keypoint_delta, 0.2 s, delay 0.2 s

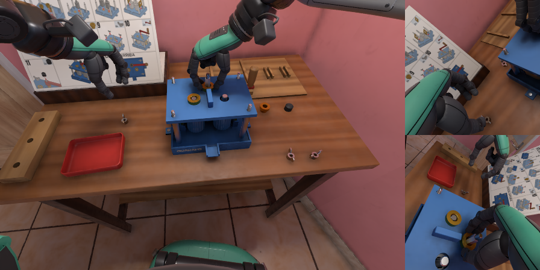R 10 292 367, -4 100 0, -99 -4 16, 24, tips 15 27 124, 24 66 125, 6 66 125, -10 42 56, -22 42 51. L -212 276 345, 0 100 -1, -27 0 -96, 39, tips 15 -19 125, 24 -74 125, 6 -74 126, -10 -40 66, -21 -39 60. Base. Head 6 46. Camera 1267, -1 81 58, 100 2 0

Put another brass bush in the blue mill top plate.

R500501500485500502514501498t501513497i499494498m500494498r500500501l501499501 L500500500499500495501500504t500500500m500500500r500500500l500500500 B500500500
